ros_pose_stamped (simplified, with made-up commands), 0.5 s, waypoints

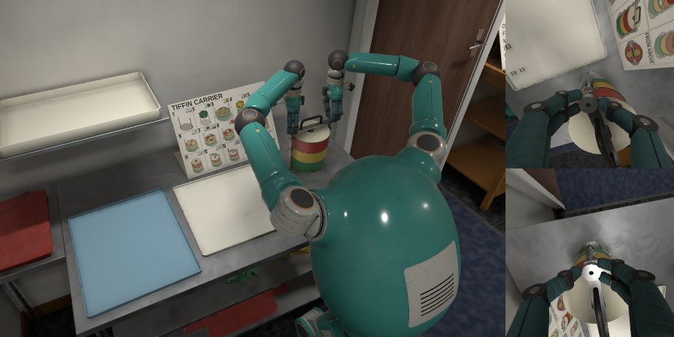R 519 -253 1003, -1 0 -100, -98 20 1, 22, tips 0 -20 145, 12 19 146, -12 20 146. L 533 -75 1002, -1 -1 -100, 88 -47 0, 22, tips 0 20 145, 12 -19 146, -12 -20 146. Base. Camera -462 655 1844, 66 -37 -65, -50 -87 -1
right_pose: {position: {x: 0.5189, y: -0.2528, z: 1.0028}, orientation: {x: 0.632, y: -0.775, z: -0.001, w: 0.003}}
right_gripper: {position: 0.0220}
right_thumb: {thumb_x: 0.0000, thumb_y: -0.0198, thumb_z: 0.1449}
right_index: {index_x: 0.0115, index_y: 0.0189, index_z: 0.1464}
right_middle: {middle_x: -0.0115, middle_y: 0.0196, middle_z: 0.1464}
left_pose: {position: {x: 0.5332, y: -0.0752, z: 1.0017}, orientation: {x: 0.857, y: 0.516, z: -0.005, w: 0.001}}
left_gripper: {position: 0.0224}
left_thumb: {thumb_x: 0.0000, thumb_y: 0.0204, thumb_z: 0.1452}
left_index: {index_x: 0.0115, index_y: -0.0186, index_z: 0.1458}
left_middle: {middle_x: -0.0115, middle_y: -0.0198, middle_z: 0.1464}
base: {forward: 0.0000, left: 0.0000, turn_left: 0.000}

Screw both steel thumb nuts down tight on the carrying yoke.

right_pose: {position: {x: 0.5182, y: -0.2505, z: 1.0026}, orientation: {x: 0.937, y: -0.349, z: -0.003, w: 0.001}}
right_gripper: {position: 0.0043}
right_thumb: {thumb_x: 0.0000, thumb_y: -0.0136, thumb_z: 0.1430}
right_index: {index_x: 0.0115, index_y: 0.0135, index_z: 0.1454}
right_middle: {middle_x: -0.0115, middle_y: 0.0142, middle_z: 0.1454}
left_pose: {position: {x: 0.5321, y: -0.0742, z: 1.0025}, orientation: {x: 0.482, y: 0.876, z: -0.005, w: 0.002}}
left_gripper: {position: 0.0051}
left_thumb: {thumb_x: 0.0000, thumb_y: 0.0148, thumb_z: 0.1431}
left_index: {index_x: 0.0115, index_y: -0.0160, index_z: 0.1452}
left_middle: {middle_x: -0.0115, middle_y: -0.0162, middle_z: 0.1454}
base: {forward: -0.0001, left: 0.0000, turn_left: 0.000}
